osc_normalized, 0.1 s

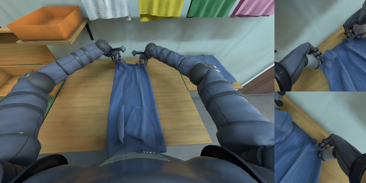R 734 -71 817, -5 6 -100, 99 15 -4, 1, tips 16 42 122, 21 58 125, 4 59 124, -12 55 122, -27 56 110. L 711 107 880, 8 -9 -99, -99 14 -9, 0, tips 15 -45 121, 21 -58 125, 4 -56 124, -12 -53 122, -28 -55 109. Base. Head -3 54. Camera 122 -4 1317, 58 -3 -81, -5 -100 0

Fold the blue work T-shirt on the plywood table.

[0.000, 0.000, 0.000, 0.000, 0.000, 0.000, 1.00, 0.000, 0.000, 0.000, 0.000, 0.000, 0.000, 0.000, 0.000, 0.000, 0.000, 0.000, 0.000, 0.000, 0.000, 0.000, 0.000, 0.000, 0.000, 0.000, 0.000, 0.000, 1.00, 0.000, 0.000, 0.000, 0.000, 0.000, 0.000, 0.000, 0.000, 0.000, 0.000, 0.000, 0.000, 0.000, 0.000, 0.000, 0.000, 0.000, 0.000, 0.000, 0.000]
